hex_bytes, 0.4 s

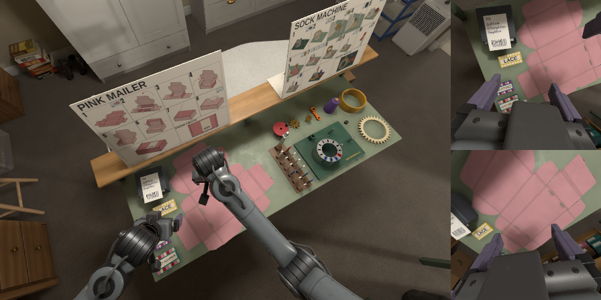R -45 723 173, 0 100 0, 100 0 0, 94. L -200 708 44, 0 94 34, 100 0 0, 94. Base. Head 0 68. Camera 943, 0 93 37, 100 0 0

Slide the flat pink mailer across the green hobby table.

90B93094F8028016B16CF7C580597484073E6B36CF800800800800800
